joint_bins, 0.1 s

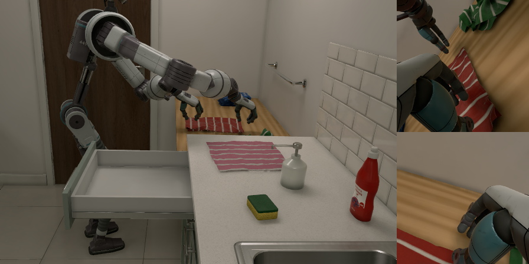R joints 77 66 -78 100 42 -44 82, 758 -378 878, 13 31 -94, 92 -40 0, 32, tips 21 32 153, 30 84 155, 6 84 155. L joints 56 0 -79 110 -7 -104 44, 480 -257 877, 22 27 -94, -88 47 -8, 32, tips 21 -32 153, 30 -84 154, 6 -84 154. Torso joints 508. Base. Camera -367 -2105 1503, 41 85 -33, 91 -42 5

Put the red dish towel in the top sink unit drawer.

128 129 128 134 125 122 129 74 128 126 128 128 130 128 128 130 128 128 132 134 129 133 133 126 77 128 130 128 128 126 128 128 126 128 128 128 128 128
